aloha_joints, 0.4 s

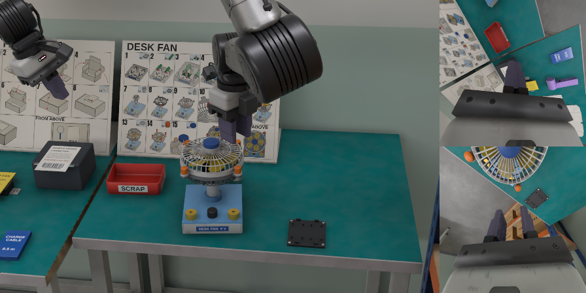R joints 3 49 -68 121 20 -76 -29, 181 -210 242, 0 0 -100, 99 15 0, 29. L joints -28 27 -93 119 -51 -86 13, -90 31 313, 36 -12 -92, -92 -21 -33, 0. Torso joints 730. Base. Camera -459 -1188 873, 46 74 -49, 84 -54 -3
[-0.497, 0.478, -1.629, 2.077, -0.895, -1.504, 0.224, 0.00, 0.051, 0.853, -1.189, 2.119, 0.343, -1.328, -0.499, 0.31, 0.730, 0.000, 0.000, 0.000]

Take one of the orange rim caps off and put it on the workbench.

[-0.497, 0.478, -1.629, 2.077, -0.896, -1.504, 0.225, 0.00, 0.050, 0.854, -1.189, 2.120, 0.343, -1.327, -0.499, 0.31, 0.730, 0.008, -0.006, 0.061]
